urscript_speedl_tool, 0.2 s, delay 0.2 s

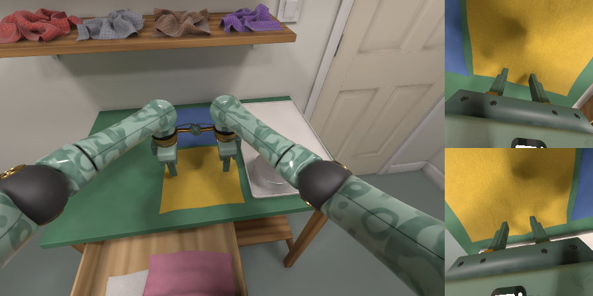R 8 518 454, -1 100 3, -14 -3 99, 44. L -157 517 435, 0 100 4, 14 4 -99, 44. Base. Head -8 45. Camera 1373, 0 71 71, 100 0 0

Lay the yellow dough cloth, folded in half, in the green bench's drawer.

speedl(in_tool([-0.001, -0.006, 0.009, 0.00, 0.00, 0.00]), a=5) # right
rq_move(152) # right
speedl(in_tool([-0.001, 0.003, 0.006, -0.02, 0.01, -0.01]), a=5) # left
rq_move(153) # left
set_base([0.000, 0.000, 0.00])
set_head([0.00, 0.00])
